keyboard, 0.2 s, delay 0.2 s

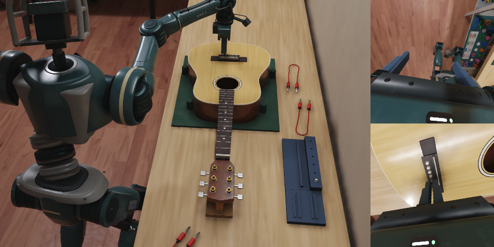R 130 984 1610, 0 100 0, -11 0 -99, 6. L -591 775 1560, 0 100 0, 96 0 -28, 110. Base. Camera 1119, -2 65 76, 100 2 0

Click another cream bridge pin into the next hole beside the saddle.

R> a1 f4 x6
